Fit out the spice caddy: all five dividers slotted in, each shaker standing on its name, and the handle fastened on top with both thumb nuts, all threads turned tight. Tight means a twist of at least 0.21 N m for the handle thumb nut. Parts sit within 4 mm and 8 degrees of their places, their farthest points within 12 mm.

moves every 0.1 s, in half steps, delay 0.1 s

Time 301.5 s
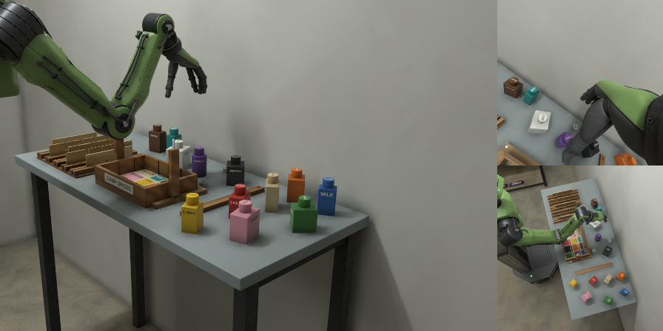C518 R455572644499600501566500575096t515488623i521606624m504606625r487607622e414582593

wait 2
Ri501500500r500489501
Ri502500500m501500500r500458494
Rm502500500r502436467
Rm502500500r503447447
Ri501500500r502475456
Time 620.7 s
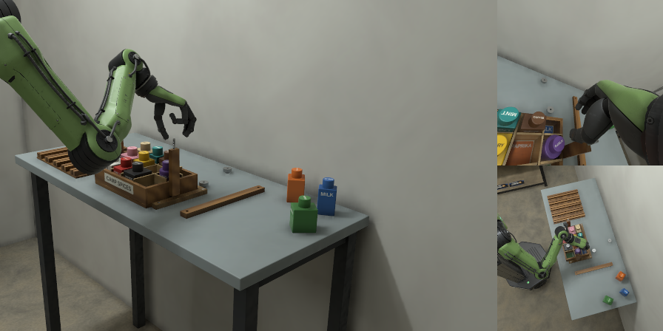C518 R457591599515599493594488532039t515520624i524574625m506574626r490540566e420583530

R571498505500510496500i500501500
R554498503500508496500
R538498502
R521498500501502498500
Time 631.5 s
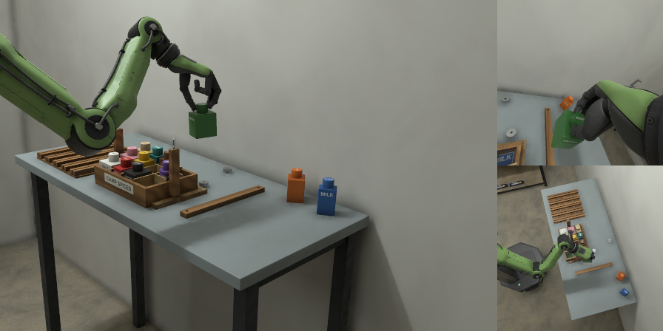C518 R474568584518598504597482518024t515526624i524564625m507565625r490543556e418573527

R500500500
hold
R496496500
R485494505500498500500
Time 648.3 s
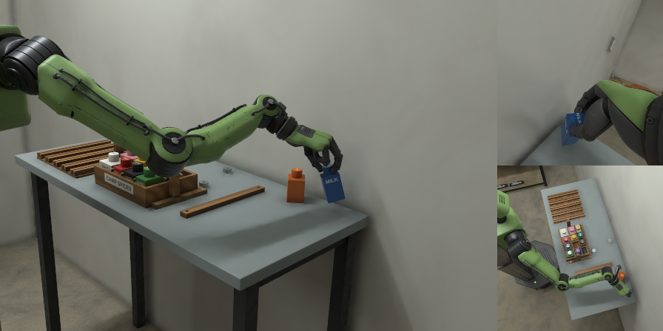C518 R556605575542589518584470454023t515526624i524564625m507564626r490543556e459584531

R488508500495468476500
R489508498496468479500
R489506496497466482500
R487504495497464485500
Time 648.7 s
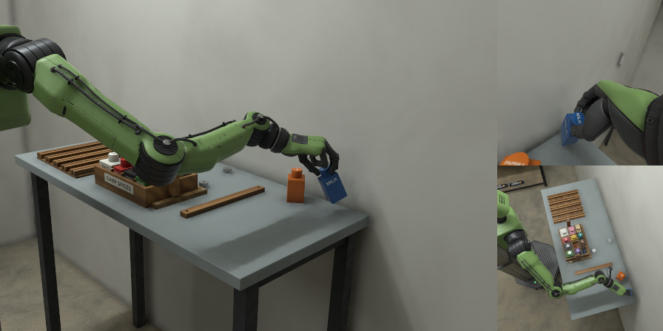C518 R554606575551582526585454475023t515526624i524564625m507564626r490543556e456584516

R488502493496462486500
R488500493496462491500
R490498494494462494500
R490494494493462496500
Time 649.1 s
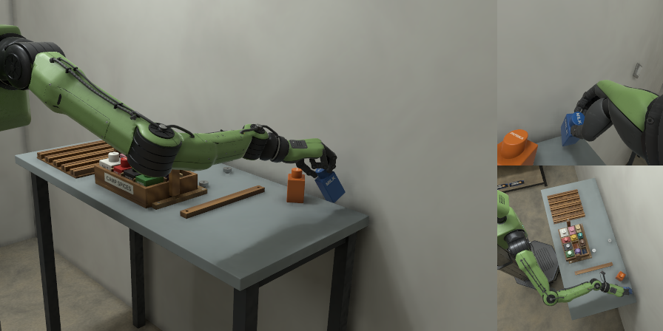C518 R552606574550578538584446499023t515526624i524564625m507564626r490543556e456574504

R490490494494462499500
R491488492492462502500
R490486494491462504500
R490482494490462506500
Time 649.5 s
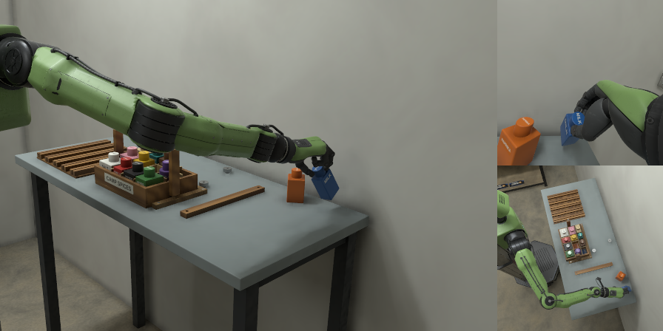C518 R549605573539580545581447524023t515526624i524564625m507564626r490543556e458561498

R490480494490464506500
R489480496490466506500
R489482496490472506500
R490484497493478505500
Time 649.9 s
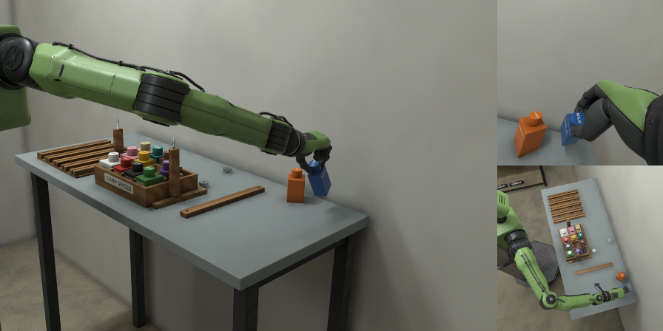C518 R547601572524585547574452547023t515526624i524564625m507564626r490543556e461548499

R492488498495486504500
R496492500496492502500
hold
hold
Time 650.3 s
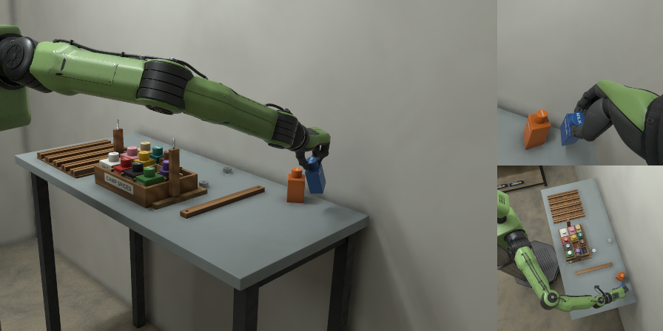C518 R545599572518587546570456556023t515526624i524564625m507564626r490543556e463542501

hold
B496500502
B484500506
B471500511
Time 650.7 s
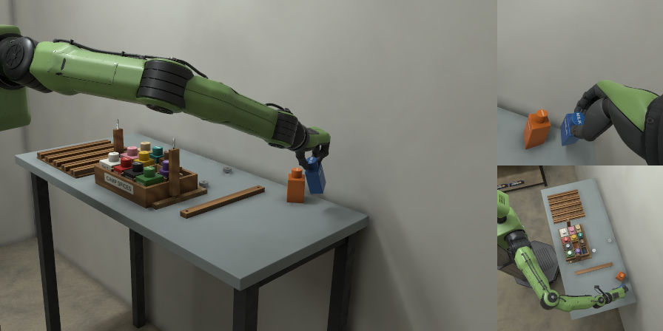C518 R545600572517587546570456556023t515526624i524564625m507564626r490543556e463542501

B467500513
B475500511
hold
hold
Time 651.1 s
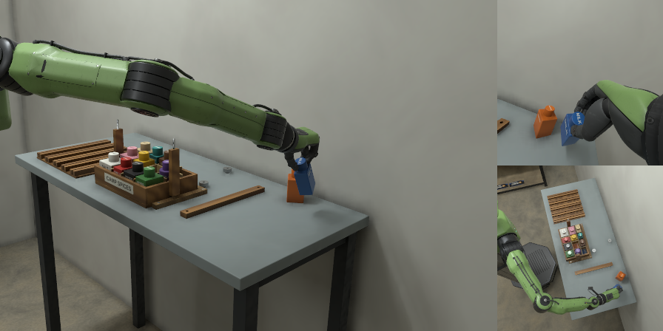C518 R537598566517587547569456558023t515526624i524564625m507564626r490543556e458542494

hold
hold
hold
hold
